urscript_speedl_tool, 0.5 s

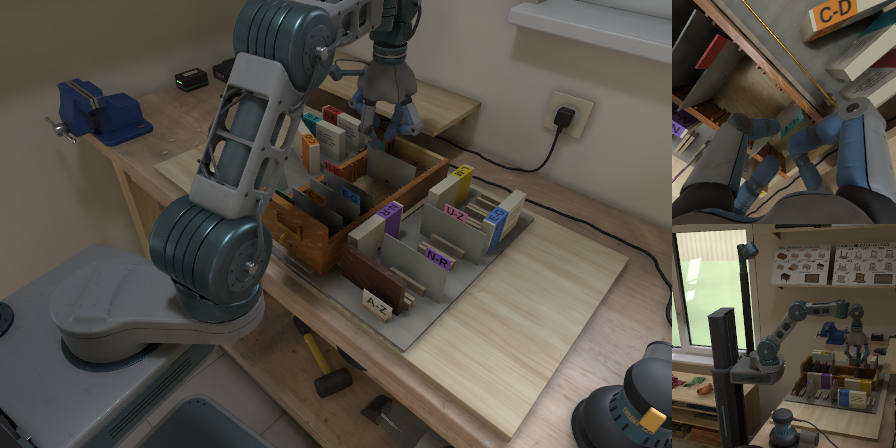R 101 462 805, 1 100 2, 69 -2 72, 21, tips 0 -20 157, 21 0 124, 0 20 157, -21 0 124. Base. Camera 604, 1 65 76, 100 -2 0

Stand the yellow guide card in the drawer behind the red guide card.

speedl(in_tool([0.000, -0.001, -0.015, -0.04, 0.01, 0.00]), a=5)
rq_move(222)
set_thumb([0.000, 0.000, 0.000])
set_index([0.000, 0.000, 0.000])
set_middle([0.000, 0.000, 0.000])
set_ring([0.000, 0.000, 0.000])
set_base([0.000, 0.000, 0.000])
